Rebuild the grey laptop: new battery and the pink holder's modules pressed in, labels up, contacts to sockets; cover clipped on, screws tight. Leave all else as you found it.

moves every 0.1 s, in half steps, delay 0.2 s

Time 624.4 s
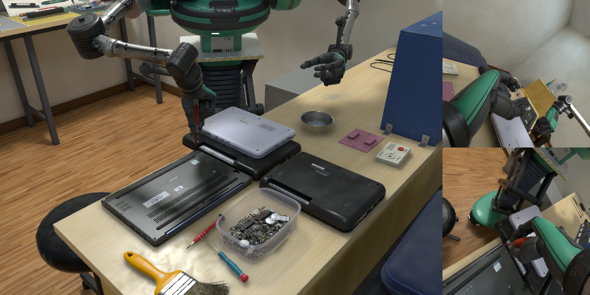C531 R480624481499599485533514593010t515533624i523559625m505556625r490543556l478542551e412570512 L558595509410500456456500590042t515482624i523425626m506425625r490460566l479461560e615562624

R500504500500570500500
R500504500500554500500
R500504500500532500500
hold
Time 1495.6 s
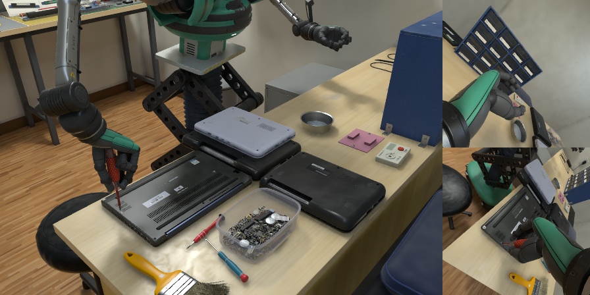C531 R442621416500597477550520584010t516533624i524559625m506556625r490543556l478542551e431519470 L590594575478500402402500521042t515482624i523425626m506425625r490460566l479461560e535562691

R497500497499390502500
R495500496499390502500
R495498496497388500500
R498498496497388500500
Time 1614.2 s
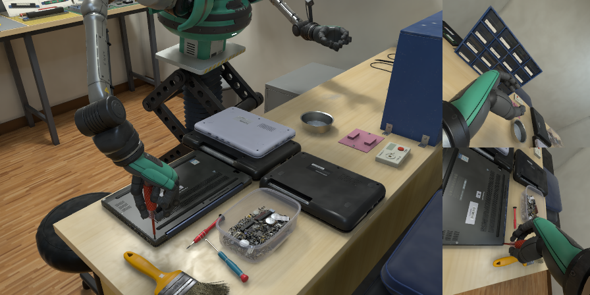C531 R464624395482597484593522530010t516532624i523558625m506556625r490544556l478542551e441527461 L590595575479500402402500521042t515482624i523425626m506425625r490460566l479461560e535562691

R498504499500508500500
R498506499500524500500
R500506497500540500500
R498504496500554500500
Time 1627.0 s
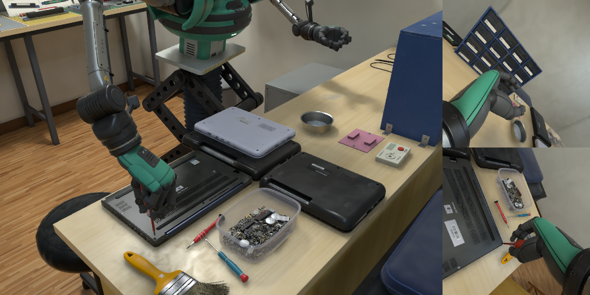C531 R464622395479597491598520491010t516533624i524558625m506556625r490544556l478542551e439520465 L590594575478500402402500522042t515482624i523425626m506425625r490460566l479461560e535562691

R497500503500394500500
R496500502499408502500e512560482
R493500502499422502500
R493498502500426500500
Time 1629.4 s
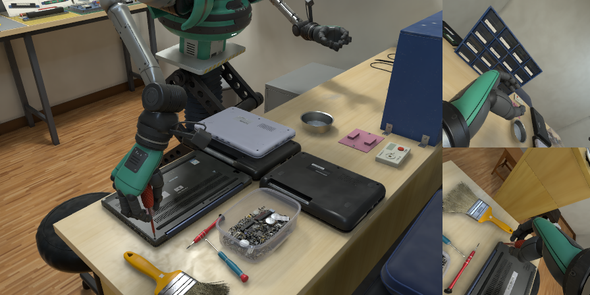C531 R462622395504597523435520427010t516533624i524558625m506556625r490544556l478542551e440522463 L590595575479500402402500521042t515482624i523425626m506425625r490460566l479461560e535562691

R500504500
R502510501
R502510501
hold
hold
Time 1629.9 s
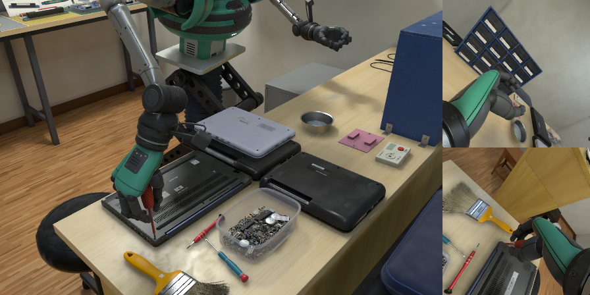C531 R462623395505597523434520427010t516533624i524558625m506556625r490544556l478542551e440522463 L590595575479500402402500521042t515482624i523425626m506425625r490460566l479461560e535562691

R499500502
R499502502
hold
hold
R499500502
hold
R497500500
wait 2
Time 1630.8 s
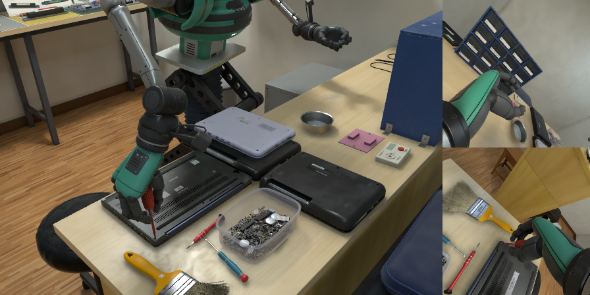C531 R462624395505597523434520427010t516533624i524558625m506556625r490544556l478542551e440522463 L590595575479500402402500521042t515482624i523425626m506425625r490460566l479461560e535562691

hold
R502500501
R503500500
hold
hold
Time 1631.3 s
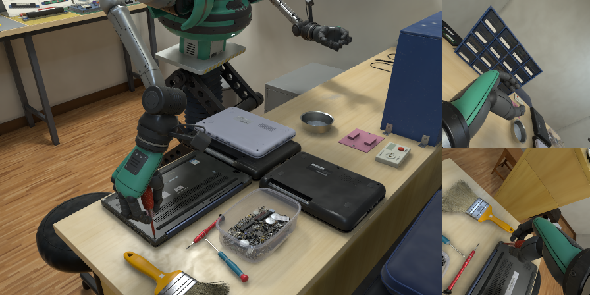C531 R462623395505597523434520428010t516533624i524558625m506556625r490544556l478542551e440522463 L590595575479500402402500521042t515482624i523425626m506425625r490460566l479461560e535562691

hold
R500502500500508500500
R499504502500524500500
R499504502500540500500
R500506503500554500500
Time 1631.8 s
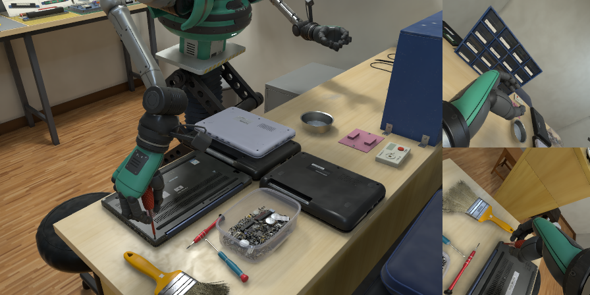C531 R462624395505597523433520429010t516533624i524558625m506556625r490544556l478542551e440523463 L590594575479500402402500521042t515482624i523425626m506425625r490460566l479461560e535562691

R499504502500568500500
R499504502501582498500
R499506502501588498500
R497506503503588500500
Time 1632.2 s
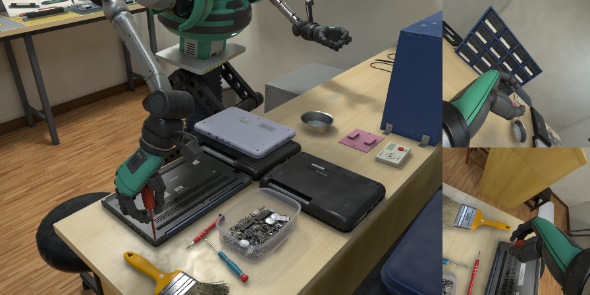C531 R462624395513597518411520458010t516533624i524558625m506556625r490544556l478542551e442527461 L590595575479500402402500521042t515482624i523425626m506425625r490460566l479461560e535562691

R497506503502580501500
R499504502500568500500
R499504502500546500500
R500504500500522500500
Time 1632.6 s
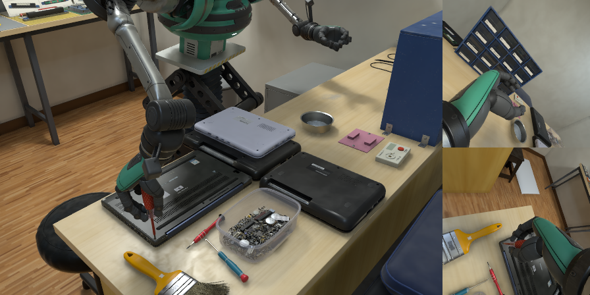C531 R463624395521597508404520517010t515533624i524558625m506556625r490544556l478542551e446534458 L590595575479500402402500521042t515482624i523425626m506425625r490460566l479461560e535562691

hold
hold
R497504500500502500500
R497506500500516500500
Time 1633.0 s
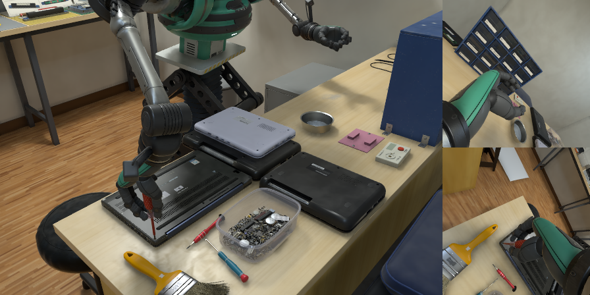C531 R463624395522597503409520537010t515533624i524558625m506556625r490544556l478542551e448535457 L590595575479500402402500521042t515482624i523425626m506425625r490460566l479461560e535562691

R499506502501532498500
R499504502502548501500t501517494i498492498
R499504502502562501500
R500506503502576501500
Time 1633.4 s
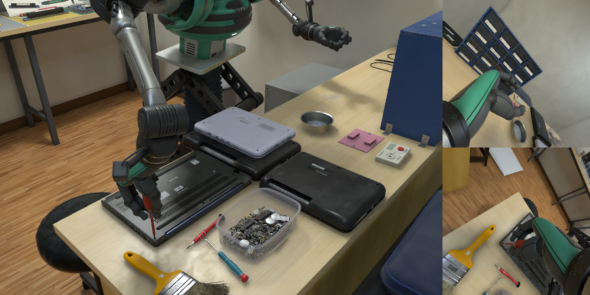C531 R463624396523597499416520551010t515533624i524558625m506556625r490544556l478542551e449536456 L590595575479500402402500521042t515482624i523425626m506425625r490460566l479461560e535562691

R500506503503586500500
R500504503503588500500
R500504503502584501500
R499504502500574500500
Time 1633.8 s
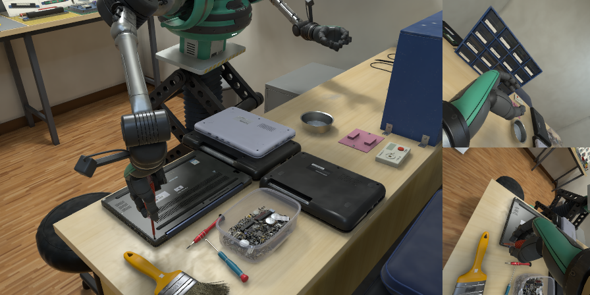C531 R463624396519597488456520588010t515532624i524558625m506556625r490544556l478542551e453539455 L590595575479500402402500521042t515482624i523425626m506425625r490460566l479461560e535562691

R499504502500558500500
R499504502501534498500
hold
R499504502502504501500
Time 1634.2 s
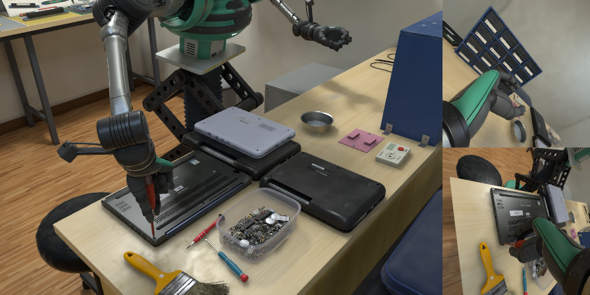C531 R463624396511597480501520598010t515532624i524558625m506556625r490544556l478542551e450541456 L590595575479500402402500521042t515482624i523425626m506425625r490460566l479461560e535562691

hold
hold
R497504500500502500500
R499504502500514500500t503518494m500496498
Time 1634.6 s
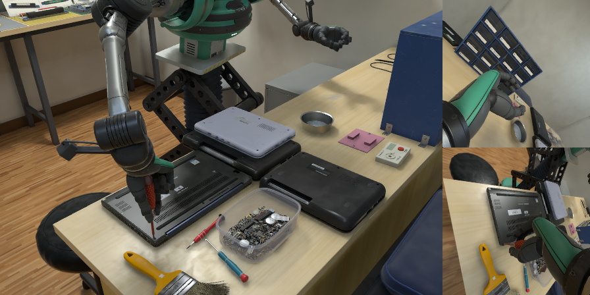C531 R463624396510597480504520598010t515532624i524558625m506556625r490544556l478542551e449541456 L590595575479500402402500521042t515482624i523425626m506425625r490460566l479461560e535562691

R502504501500530500500
R503504500502548501500
R503504500503562500500
R497506500502576501500
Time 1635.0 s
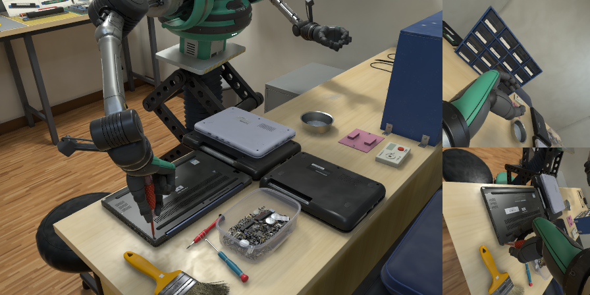C531 R463624396507597478519520596010t515532624i524558625m506556625r490544556l478542551e447541456 L590595575479500402402500521042t515482624i523425626m506425625r490460566l479461560e535562691

R502518510503582505500
R538486492499584492500
R514500496499590494500
R491508495501586498500
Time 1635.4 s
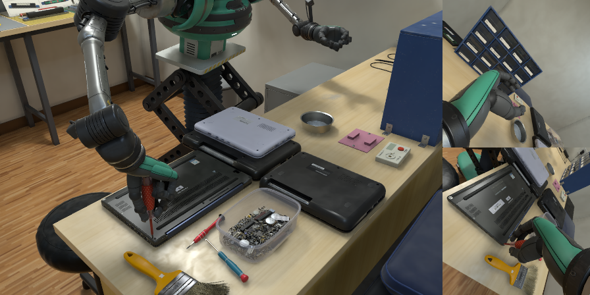C531 R463624396494598479564520574010t515532624i524557625m506556624r490544556l478542551e438543460 L590594575478500402402500522042t515482624i523425626m506425625r490460566l479461560e535562691

R480508499503570503500
R492504501502538501500
R497504500500514500500
hold
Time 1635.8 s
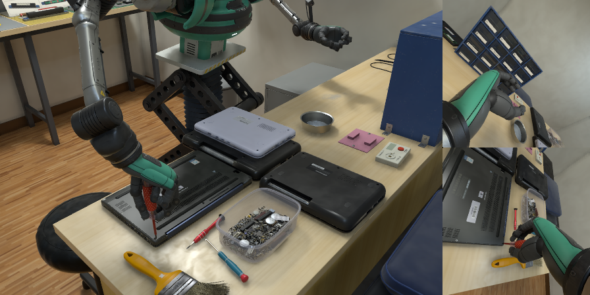C531 R464624395485598484592520533010t515533624i524558626m506557625r490544556l478542551e435533462 L590595575479500402402500521042t515482624i523425626m506425625r490460566l479461560e535562691

hold
R497500500
R497498500
R496498499
R496498499i498490496
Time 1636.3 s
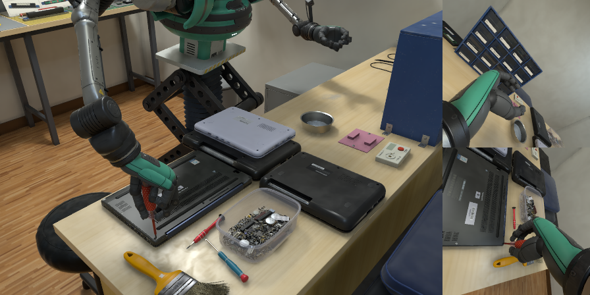C531 R464624395485598484594519530010t515533624i524559626m506557625r490544556l478542551e435531463 L590595575479500402402500521042t515482624i523425626m506425625r490460566l479461560e535562691

R496500499
hold
R497502500
hold
hold
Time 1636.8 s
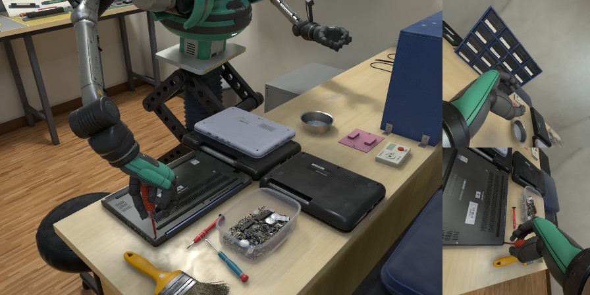C531 R463624395485598484594519530010t516533624i524559625m506557625r490544556l478542551e435531463 L590595575479500402402500521042t515482624i523425626m506425625r490460566l479461560e535562691

R497500500
R497498500
R496498499
R494498498
R497500497
R500502500
R500502500
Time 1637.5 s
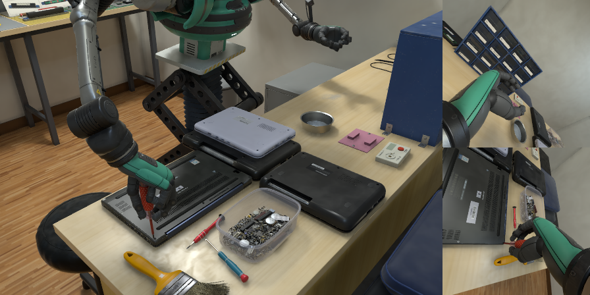C531 R462624395485598484593519530010t516533624i524559625m506557625r490544556l478542551e435531463 L590594575478500402402500522042t515482624i523425626m506425625r490460566l479461560e535562691

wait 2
R500500500
R500498500
R503498500
R506498499
R504500501
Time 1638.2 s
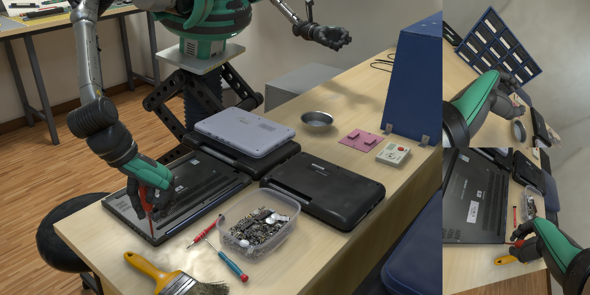C531 R462624395485598484593520530010t516533624i524559625m506557625r490544556l478542551e435531463 L590595575479500402402500521042t515482624i523425626m506425625r490460566l479461560e535562691

R502502501
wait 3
R500502500500502500500
R500502500500514500500
R498504499500532500500
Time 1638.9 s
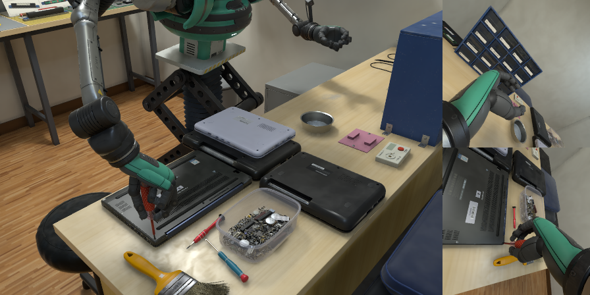C531 R463624395485597484593520530010t516533624i524559625m506557625r490544556l478542551e435532463 L590595575479500402402500521042t515482624i523425626m506425625r490460566l479461560e535562691

R498504499501548498500
R498504499501562498500
R500504497502576501500
R497504497502586501500
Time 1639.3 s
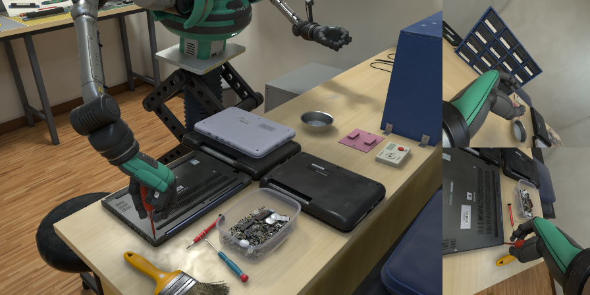C531 R463624395482598487598519510010t516533624i524559625m506557625r490544556l478542551e435528464 L590595575479500402402500521042t515482624i523425626m506425625r490460566l479461560e535562691

R497504497502588501500
R497504497500586500500
R498506499500574500500
R498504499500558500500
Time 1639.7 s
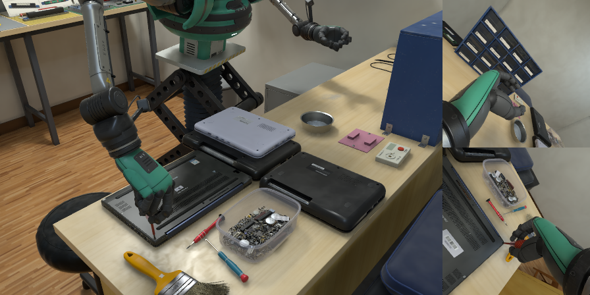C531 R463624394478598500587520455010t516533624i524559625m506557625r490544556l478542551e439518465 L590595575479500402402500521042t515482624i523425626m506425625r490460566l479461560e535562691

R498504499500534500500
R500506500500514500500
hold
hold
